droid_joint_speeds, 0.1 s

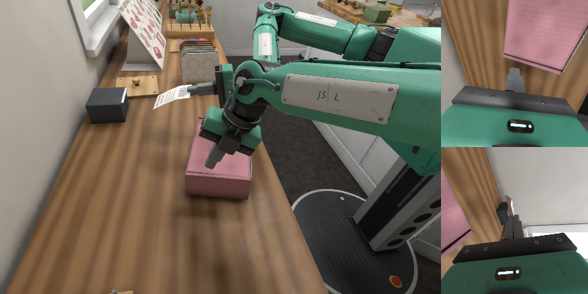R joints 96 39 -103 115 9 -82 9, 708 -169 972, 97 -13 -18, 18 -2 98, 0. L joints 120 24 -119 93 99 -59 -38, 684 81 936, 36 -8 -93, -90 21 -37, 0. Torso joints 489. Base. Camera 740 443 1310, -15 -73 -67, -99 16 5

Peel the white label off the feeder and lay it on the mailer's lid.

[-0.01, -0.38, 0.15, 0.29, 0.14, -0.80, 0.05, 1.00, 0.00, 0.00, 0.00, 0.00, 0.00, 0.00, 0.00, 1.00, 0.000, 0.000, 0.000, 0.00]
